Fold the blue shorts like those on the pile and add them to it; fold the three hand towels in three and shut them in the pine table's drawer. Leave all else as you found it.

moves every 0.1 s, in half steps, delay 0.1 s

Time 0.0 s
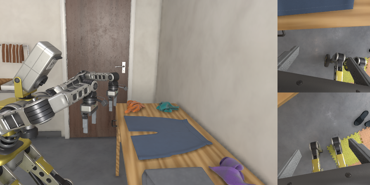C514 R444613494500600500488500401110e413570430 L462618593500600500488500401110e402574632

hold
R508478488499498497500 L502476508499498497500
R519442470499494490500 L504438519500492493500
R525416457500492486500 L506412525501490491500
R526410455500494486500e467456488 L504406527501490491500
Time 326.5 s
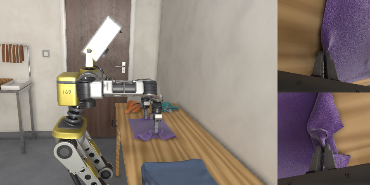C514 R535643558501600491515491402006e515559499 L522649626507591460517459410004e448592665

hold
R500498500500500500519 L502498501503500499520
R499496502 L501494503
L499494502504498500500
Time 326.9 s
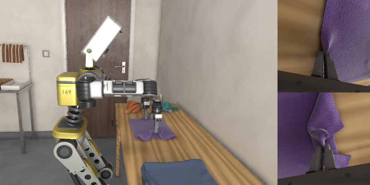C514 R535643558501600491515491402022e515559499 L522648627507592461517460410021e448591665

R499496502500500500510 L500492500506498499511
R499486502503500499500 L502486501507500500500
R499476502504500500500 L501476503511500502500
R500472500506500502500 L499472502512500503500
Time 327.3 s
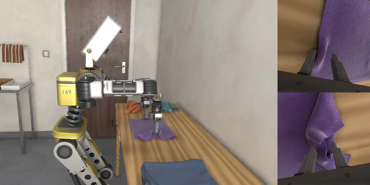C514 R535640558501600492515492401035e516557498 L522646627507594466518465408035e449590665

R500474500506500502500 L498474503512500503500
R503474499506502502500 L499474502511500502500
R500474500506500502500 L501474503511500502500
R500472500506500502500 L499474502511500502500
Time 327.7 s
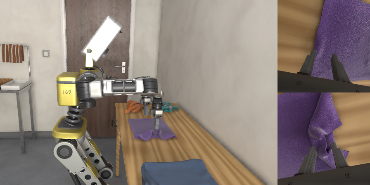C514 R535635558500600497515497401035e516555494 L522640627506596474518473405035e451588666

R500474500504502500510 L498472499511502502510
R503478495503516499500 L495470492512514500500
R509484489502530501500 L492470483512524500500
R510486488500536500500 L490468479512528500500
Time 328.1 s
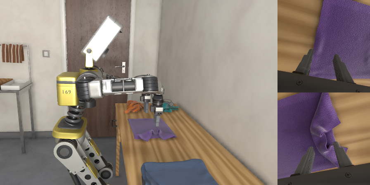C514 R535629558500600500507500400045e516552491 L521633627504598482512482402045e454587665

R509486489500538500500e497480493 L488468481512530500500
R509486489500538500500e497480493 L488468481510530499500
R510488488500536500500e498488492 L490468479510530499500
R510488488500536500500 L490468479513530499500
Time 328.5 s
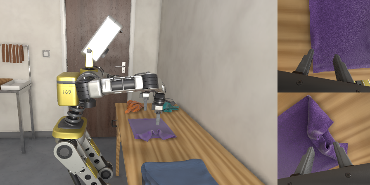C514 R537626555500600500479500402045e515549490 L519626622501599490490490401045e458585664

R510486488500536500500 L490468479513530499500
R509486489500536500500 L490468479510528499500
R509488489500536500505 L491470480510528499505e521478497
R509496489500536500500 L491482480507532500500e516472501
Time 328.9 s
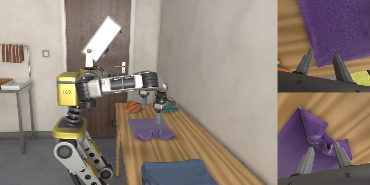C514 R539624553500600500454500411045e515547488 L516619618500600498469498405045e463582663

R509506489500534500500 L490494482502532501500e508476503
R508512491500532500500 L487500483499532502500e504488500
R507514493500532500500 L490500482500532500500e502498501
R508512491500534500500 L488502481500534500500e504500498
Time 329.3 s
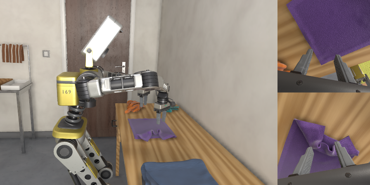C514 R541625550500600500433500426050e515547487 L514618614500600500447500415050e464579663

R508510491500534500500 L490500482500534500500
R506512490500532500500 L490500482500532500500
R505512492500532500500 L490500482500532500500
R508512491500532500500 L488500481500534500500
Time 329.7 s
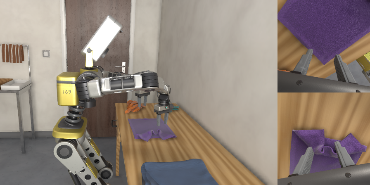C514 R543627548500600500416500445050e515548486 L512618610501600500428501431050e465579662

R508512491500532500500 L488500481499532502500
R508512491500534500500 L490500482499532502500
R508512491500534500500 L490500482500532500500
R508512491500532500500 L490500482500534500500
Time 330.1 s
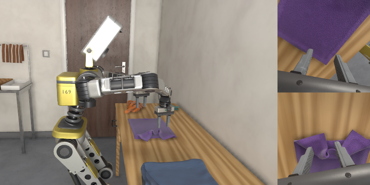C514 R545630547500600500405500468050e515549486 L510618606500600500413500451050e467580661

R507510493500530500500 L491500485500530500500
R503506495500518500500 L494500491500518500500
R501502498500506500500 L498500496
hold
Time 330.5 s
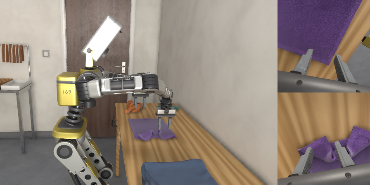C514 R546632545500600500401500485050e515550486 L508618603500600500405500467050e468580660

L500500500500500500500
R499502502
R501518503
R502538504
R501548506
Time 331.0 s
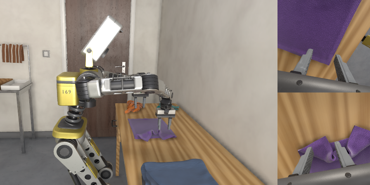C514 R546636546500600500401500485050e515552487 L508618603500600500405500468050e468580660

R501548506
R500548504
R501544503498500499500
R502528504
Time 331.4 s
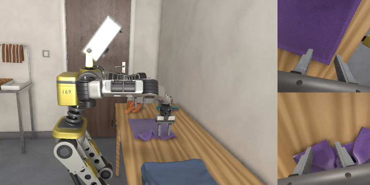C514 R546645547500600500401500485050e516559490 L508618603500600500405500467050e468580660

hold
hold
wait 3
R500502500
R500506500
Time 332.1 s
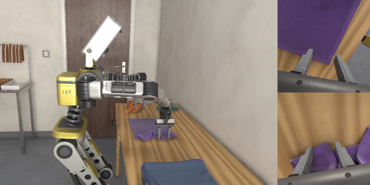C514 R546647547500600500401500485050e516560490 L508618603500600500405500467050e468580660

R498508499
R498506499
R500506500
R500506500
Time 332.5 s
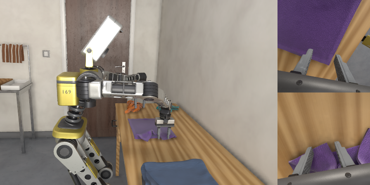C514 R546648547500600500401500485050e516560491 L508618603500600500405500467050e468580660

R500508500
R500506500
hold
R500502500
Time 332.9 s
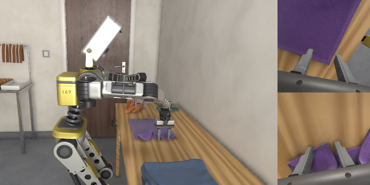C514 R546650547500600500401500485050e516561491 L508618603500600500405500467050e468580660

hold
R500504500
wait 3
R500504500500500500482
hold
R498502499
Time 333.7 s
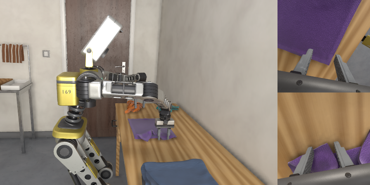C514 R547650547501600500401501485032e516561491 L508618603500600500405500467050e468580660

hold
R498504499499500502490
R498504499499500502490
R498504499501500503493
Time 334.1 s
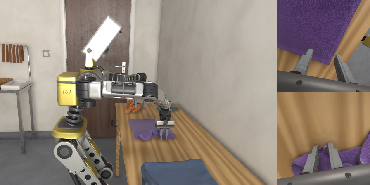C514 R546650547501600500401501485022e516561491 L508618603500600500405500467050e468580660

hold
hold
hold
R498504499500500500492
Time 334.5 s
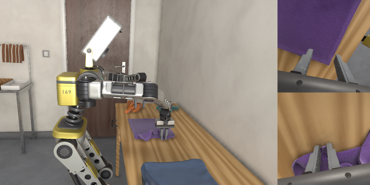C514 R546650547500600500401500485016e516561491 L508618603500600500405500467050e468580660

R498504499500500500492
hold
R500504500
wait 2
R497502501
hold
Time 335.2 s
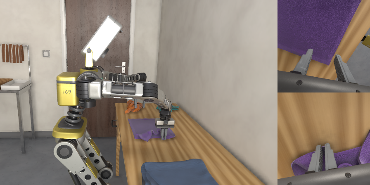C514 R546650547500600500401500485008e516561490 L508618603500600500405500467050e468580660

hold
R500504500
hold
R500502500
hold
hold
hold
R500502500
hold
hold
hold
hold
hold
hold
hold
hold
hold
hold
hold
hold
R500500500
R500502500
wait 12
R500504500
hold
R500502500
hold
hold
R500504500
hold
R500502500
hold
hold
hold
hold
R507496497
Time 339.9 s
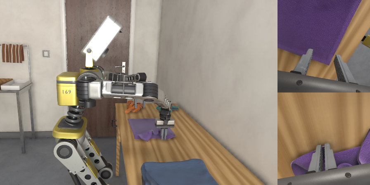C514 R546649547500600500401500485007e516561490 L508618603500600500405500467050e468580660

R513490491
R516486489500500500495
R516484489
R515482491
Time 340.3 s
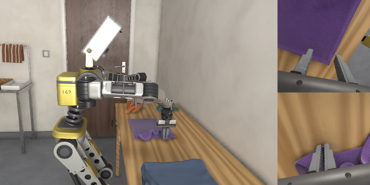C514 R550646545500600500401500485003e516560489 L508618603500600500405500467050e468580660

R518484490
R525488487498500499500
R530494483499500497500
R531496482500500496500
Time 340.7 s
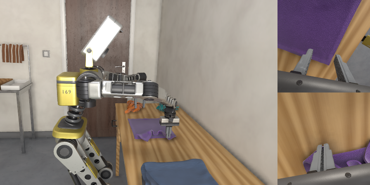C514 R554644542501600500401501485003e516560488 L508618603500600500405500467050e468580660

R533496481502500494500
R533496481500500493500
R533496481
R533496481500500496500
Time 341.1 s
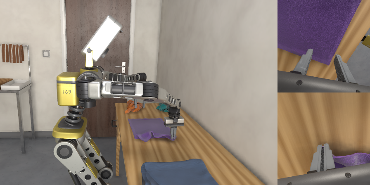C514 R561643538505600500401505485003e516560487 L508618603500600500405500467050e468580660

R532496483502500494500
R532496483502500494500
R531494484500500496500
R521496490
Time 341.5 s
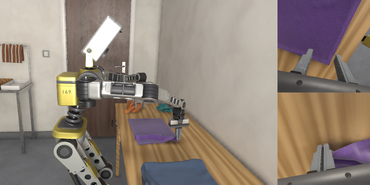C514 R569642534508600501402508485003e516561487 L508618603500600500405500467050e468580660

R507498497499500497500
R500500500
hold
hold
